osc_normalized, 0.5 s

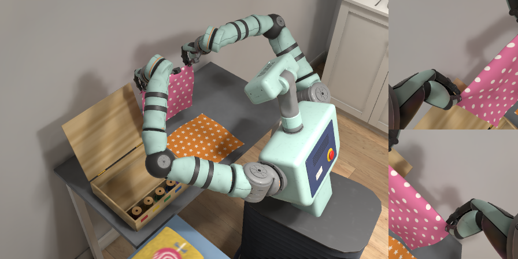R 568 -42 345, 13 -4 -99, 96 -25 13, 0, tips 13 33 103, 18 44 104, 4 45 105. L 621 158 345, 13 -4 -99, -96 25 -14, 0, tips 14 -34 103, 18 -45 105, 4 -43 103. Base. Camera -165 1007 1332, 39 -57 -72, -83 -55 -1

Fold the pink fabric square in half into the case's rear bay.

[-0.003, 0.004, 0.002, -0.004, -0.001, 0.000, 1.00, 0.000, 0.000, 0.000, 0.000, 0.000, 0.000, 0.000, 0.000, 0.000, -0.003, 0.004, 0.001, -0.003, -0.001, 0.000, 1.00, 0.000, 0.000, 0.000, 0.000, 0.000, 0.000, 0.000, 0.000, 0.000, 0.054, 0.498, 0.156]
